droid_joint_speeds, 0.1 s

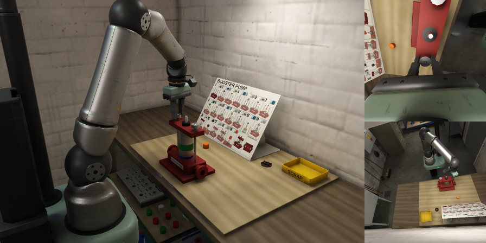R joints -2 19 34 104 -12 61 116, 446 239 221, 0 0 -100, -97 -26 0, 29. Torso joints 486. Base. Camera -92 -689 597, 48 80 -35, 85 -52 -1

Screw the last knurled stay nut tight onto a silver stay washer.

[-0.35, -0.06, -0.44, 0.00, 0.17, -0.02, 1.94, 1.00, 0.000, 0.000, 0.000, 0.00]
